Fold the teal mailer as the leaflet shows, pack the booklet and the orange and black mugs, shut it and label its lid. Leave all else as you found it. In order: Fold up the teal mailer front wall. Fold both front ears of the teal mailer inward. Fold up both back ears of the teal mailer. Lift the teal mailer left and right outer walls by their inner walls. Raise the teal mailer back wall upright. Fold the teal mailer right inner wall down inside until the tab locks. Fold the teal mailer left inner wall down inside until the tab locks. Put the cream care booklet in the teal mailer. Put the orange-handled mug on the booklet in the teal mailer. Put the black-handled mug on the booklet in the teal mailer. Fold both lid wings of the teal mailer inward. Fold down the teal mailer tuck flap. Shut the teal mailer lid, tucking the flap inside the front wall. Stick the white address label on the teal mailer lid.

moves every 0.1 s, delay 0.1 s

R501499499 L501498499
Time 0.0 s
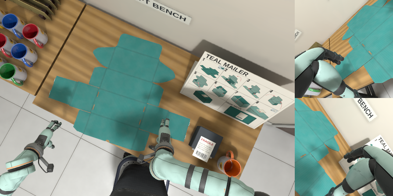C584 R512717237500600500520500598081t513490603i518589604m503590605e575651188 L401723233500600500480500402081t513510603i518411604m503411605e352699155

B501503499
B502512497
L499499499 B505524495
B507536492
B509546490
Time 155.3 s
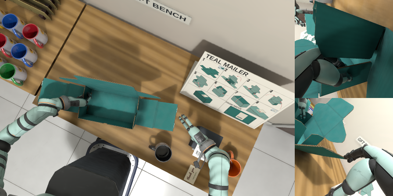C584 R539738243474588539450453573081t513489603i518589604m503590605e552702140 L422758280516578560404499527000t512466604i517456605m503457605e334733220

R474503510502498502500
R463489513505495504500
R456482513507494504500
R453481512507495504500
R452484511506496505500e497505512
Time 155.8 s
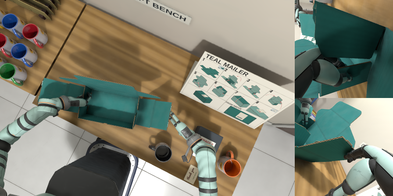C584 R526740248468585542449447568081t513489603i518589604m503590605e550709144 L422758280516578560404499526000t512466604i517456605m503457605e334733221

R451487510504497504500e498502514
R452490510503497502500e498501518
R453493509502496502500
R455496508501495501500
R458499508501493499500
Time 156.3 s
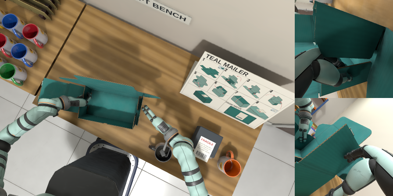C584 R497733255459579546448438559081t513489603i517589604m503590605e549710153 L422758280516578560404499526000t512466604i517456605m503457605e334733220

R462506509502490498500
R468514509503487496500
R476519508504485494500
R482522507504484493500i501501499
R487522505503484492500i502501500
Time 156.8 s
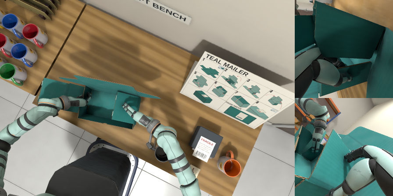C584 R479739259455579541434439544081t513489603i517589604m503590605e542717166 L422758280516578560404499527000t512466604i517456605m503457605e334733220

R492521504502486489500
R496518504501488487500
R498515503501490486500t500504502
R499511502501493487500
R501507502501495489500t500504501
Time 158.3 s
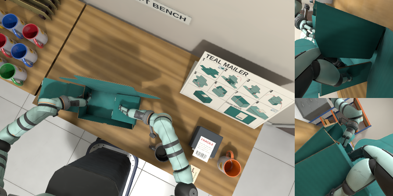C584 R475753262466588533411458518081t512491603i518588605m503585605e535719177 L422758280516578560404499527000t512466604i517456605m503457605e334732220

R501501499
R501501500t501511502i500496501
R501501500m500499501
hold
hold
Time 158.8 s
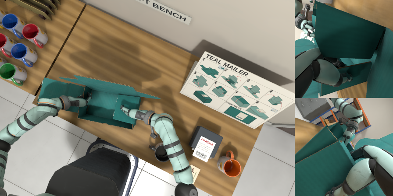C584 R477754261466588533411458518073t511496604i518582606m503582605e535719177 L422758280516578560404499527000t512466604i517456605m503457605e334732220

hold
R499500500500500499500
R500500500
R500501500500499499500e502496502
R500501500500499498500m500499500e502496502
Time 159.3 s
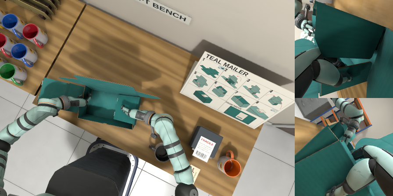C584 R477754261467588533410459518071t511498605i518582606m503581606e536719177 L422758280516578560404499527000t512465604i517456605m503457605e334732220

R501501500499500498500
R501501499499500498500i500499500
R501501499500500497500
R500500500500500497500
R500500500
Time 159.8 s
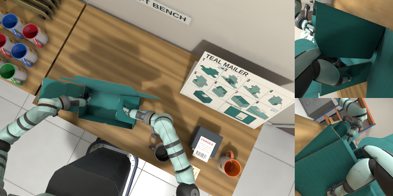C584 R478755261471590533409464518066t512501605i517580607m503580606e537717177 L421758280516578560404499527000t512465604i517456605m503457605e334733220

Rt500502500
Li498521488m502514492
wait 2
Rm500499500
R501500499
hold
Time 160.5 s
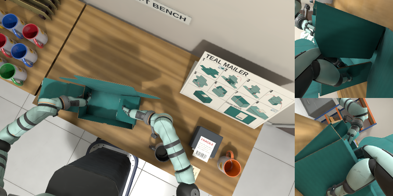C584 R478755261471590532408464518065t512502605i517579607m503580606e537717178 L421758280516578560404499527000t512466604i518456605m502457605e334733220

hold
Rt501503500
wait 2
R499498500500500501500i500500499
R498498500500500502500m500499499
R499498500
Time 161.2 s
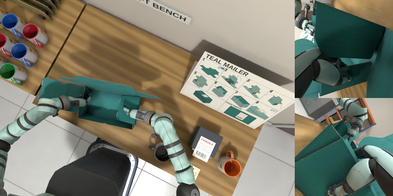C584 R478755261470590532409463518064t512503605i517579607m503579606e537717177 L422758280516578560404499527000t512466604i518456605m502457605e334733220

R500499500500500498500t500504500
R501500500500500497500m500499500
R501501499499500497500i500501499
R501501499499500496500i500500499
Rt500503500i500499499m500499500
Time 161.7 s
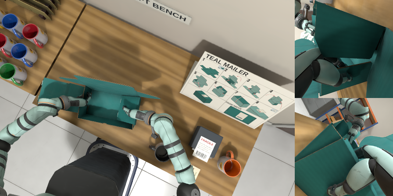C584 R479755261473591532408466518061t512504605i517578607m503578605e537716178 L421758280516578560404499527000t512466604i518456605m502457605e334733220

R501500500500500498500t501503500i500500499m500499500
Ri500500499
Ri500500499m500498500
Rt500502500i500500499
Ri501500498
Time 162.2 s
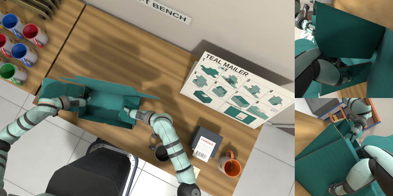C584 R479756261476592532407469519057t513507605i517576608m503576605e538715178 L421758280516578560404499527000t512466604i518456605m502457605e334733220

Rt500502500m500499500
Ri500499498
R498498500500500502500t500504500i500497499m500498500
R498497500500500503500t501505500i500495500m500497500
Rt501507499m500496500
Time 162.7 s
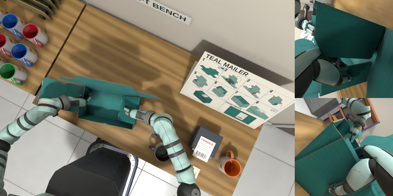C584 R479756261474591532407467518056t512507605i518576606m503575605e537715178 L422758280516578560404499527000t512466604i518456605m502457605e334733220

R500500499500500499500t501509499i500495500m500496500
R500501499500500497500t500511499i500495500
R500500500499500496500t500512499i500493500m500495500
R500500500499500496500t500513499i500492500m500494500
R500500500499500496500t501514498i500491499m500493499
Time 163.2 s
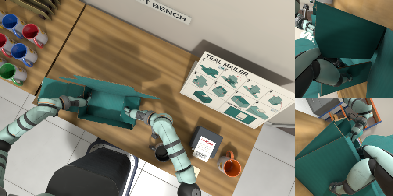C584 R480756261478592531406471519047t513511604i518572606m504570605e538715178 L422758280516578560404499527000t512466604i518456605m502457605e334733220

R500500500499500497500t501515498i499491499m500493499
Rt501517497i499490499m500493499
Rt501518497i500490499m500493499
Rt501519496i500490499m500493499
Rt502521496i500490499m500493499
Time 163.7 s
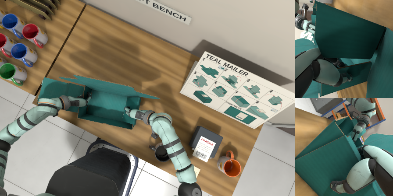C584 R480757261481593530405474519038t513515604i517566605m504565605e538713179 L422758280516578560404499527000t512466604i518456605m502457605e334733220

Rt502522495i500489499m500493499
Rt502523494i500489498m500493498
Rt502524494m500492498
Rt502524493i499488498
R499499499500500497500t502525493m500492498
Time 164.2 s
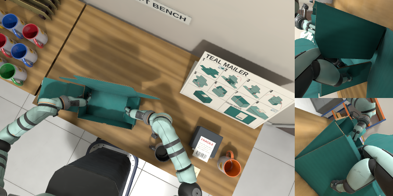C584 R480757261481593530405475519036t513516604i518565605m503564605e538713179 L422758280516578560404499527000t512466604i518456605m502457605e334733220

R499500499499500494500t502526492i499487497
R500501500499500493500
R501501500499500493500t502527491i500485497m501491497
R502502499498500493500
R503503499498500493500t502527491i500484497m501489497
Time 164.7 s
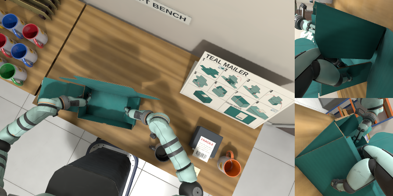C584 R480757260489595529403483519034t513518604i517565605m503564605e539711181 L421758280516578560404499527000t512466604i518456605m502457605e334733220

R503504499498500492500t502528490i500483496
R504506499498500492500
R505507499498500493500t502528490i500481496m500487497
R506508499498500492500t502529489i500480496
R506509499t503529488i500479495m500487498
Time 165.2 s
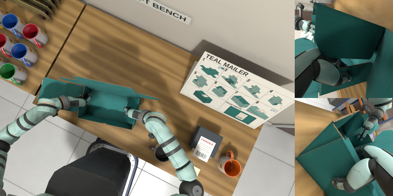C584 R481757260500596527402495519033t514520604i517566605m503565604e539707183 L421758280516578560404499527000t512465604i518456605m502457605e334733220

R507509499498501495500t503530488i500478495
Rt503531487i500477495
R508510499
Rt503532486i501475494m501485497
hold
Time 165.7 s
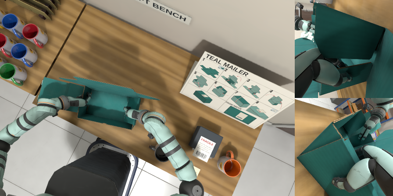C584 R481757260502596527402497519032t513522604i516567605m502566604e539707184 L421758280516578560404499527000t512465604i518456605m502457605e335733221

R507510499
hold
R506509499499500498500
R503506500500500504500
R501503500501500509500
R501503500500500504500
R501504500499501497500t504532485
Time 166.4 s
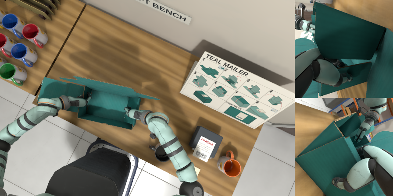C584 R481757260493596528403487519031t513522604i518566605m503565605e539709182 L422758280516578560404499527000t512466604i518456605m502457605e335733221

R502505500499501493500
R503507499498500493500
R504508499498500493500
R506509499498500493500 Lt507464478i498520488m502514491
R506509499498500494500
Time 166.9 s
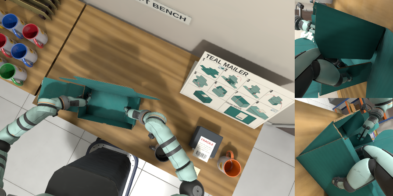C584 R481757260501596527402495520031t514522604i518566605m503566605e539707183 L421758280516578560404499527000t512465604i518456605m502457605e335733221

R506510499
Li498521488m501516490
hold
hold
R503507499499500503500
R501504500501500508500
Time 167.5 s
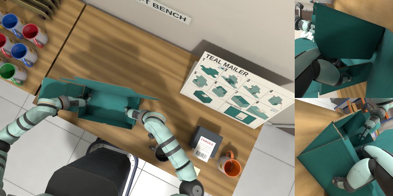C584 R481757260501596527402496519031t514522604i517566605m503566604e539707184 L421758280516578560404499527000t512465604i518456605m504456605e335733221

R501504500500500503500
R502505499499500496500e500495504
R502506499498500493500
R503507499498501493500
R505508499498500494500 L500503501
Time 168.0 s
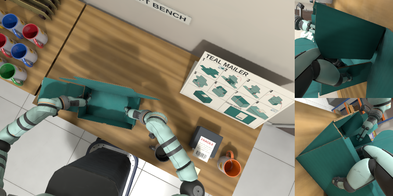C584 R481757260499596527402494520031t514522604i518566605m503565605e539707183 L421758280516578560404499527000t513465604i518456605m504457605e335732220

R506509499498500494500
hold
R507510498
hold
hold
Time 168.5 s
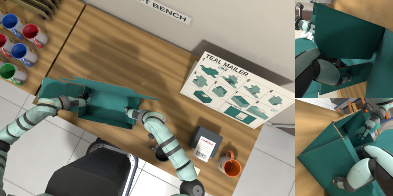C584 R481757260502596527402497520031t514522604i517566605m502566604e539706184 L421758280516578560404499527000t513465604i518456605m504456605e335732221

R506509499 L501502501t505472485i498516492m501513493
R505508499 L500501500t501490497i500506498m500505498
R504508499 L500499500t500501500i500499500m500499500
R503507499 L500498499t500501500m501499500
R503506499 L500497498500500500500t501501500i500498500m500498500
R502506499 L500497498t501501500i500497500m500498500
L500496498t501505499i500494500m500494499
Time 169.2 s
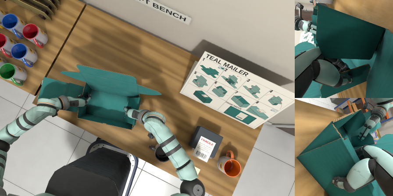C584 R481757260502596527402497520031t514522604i517566605m503565604e539705184 L421757280516579560404499527002t512469605i518455605m503455606e334732220

L500496498t501511499i499488500m500489499
L500494497t500515500i499484501m500486500
L499491495t500518500i500481500m500482500
L498484492t500518500i500481500m500482500e497498500
L498478489t500519500i500481500m500481500
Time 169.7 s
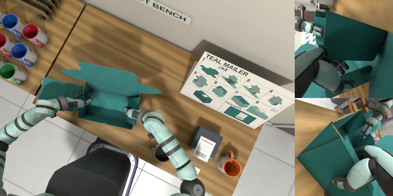C584 R481757260503596527402497520031t514522604i518566605m503565604e539705184 L420755278516579560404499527031t513482605i518438606m503440605e333731220

L498474487498498500500t500519500i500481500m500481500
L498472487495495501500t500518498m500482500
L500475490492492501500i500491498
L501479493489488501500
L502482494488486501500
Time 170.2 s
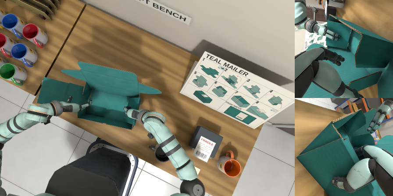C584 R481757260503596527402497520031t514522604i518566605m503565604e539705185 L419742272511583555402500520081t513508604i518413605m503413605e330727224

L502486496489485500500t500501500
L502490497491484499500
L502493498492483499500e510501506
L503495498493483498500
L503497499495483497500
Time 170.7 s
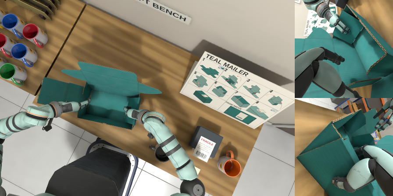C584 R481757260503596527402497520031t514522604i518565605m503565604e539705185 L419736269497592540401502490081t513511603i518414605m503411605e334724230

L503498499495483497500
L503498499495482498500
L502498499495482498500
L502498499496482497500
L502497499496483498500
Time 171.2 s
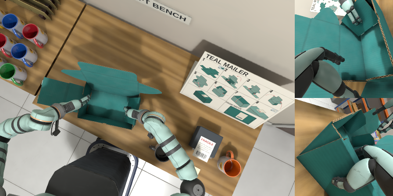C584 R481757260503596527402497520031t514522604i518566605m503565604e539705185 L420735269491596528410504458081t513511603i518414605m503411605e339725232

L502497499495483498500e514504502
L502498499495482497500
L502498499495482497500
L502498499495483498500
L502498500496483498500
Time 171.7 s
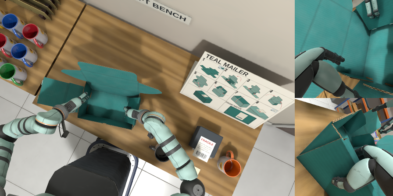C584 R481757260503596527402497520031t514522604i518566605m503565604e539705184 L421734268488598517427503432081t513511603i518414605m503411605e346727233

L502498500496482498500
L502498499495482498500
L502498499495482498500
L502498499495482497500
L502498499496483497500e507493509
